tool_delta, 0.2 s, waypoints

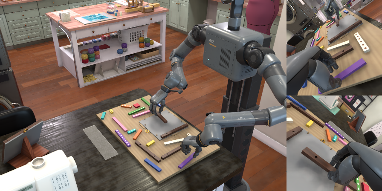R 64 932 1332, -4 100 -2, -86 -4 -50, 13, tips 17 32 123, 25 61 124, 6 61 124, -13 42 57. L 213 941 991, -3 100 3, 72 4 -69, 24, tips 17 -26 123, 25 -67 125, 6 -67 125, -13 -40 66. Base. Camera 997, -1 52 85, 100 2 0

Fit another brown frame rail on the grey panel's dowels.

R524454500501500497487t501509497i500495499m500496498r500500500 L500500500500500500501t500499500i500500500m500500501r500500500 B500500500
